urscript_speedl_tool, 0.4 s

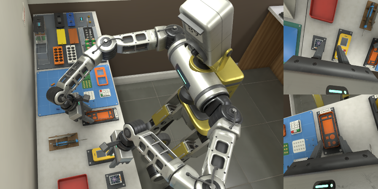R -113 980 627, 55 82 15, 26 0 -97, 51. L -1 913 394, -33 94 -9, -27 0 96, 40. Base. Camera 1006, 10 78 61, 99 -12 0

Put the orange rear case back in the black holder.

speedl(in_tool([0.000, 0.000, 0.001, -0.01, 0.00, -0.01]), a=5) # right
rq_move(102) # right
speedl(in_tool([0.000, 0.000, 0.000, 0.00, 0.00, 0.00]), a=5) # left
rq_move(162) # left
set_base([0.000, 0.000, 0.000])
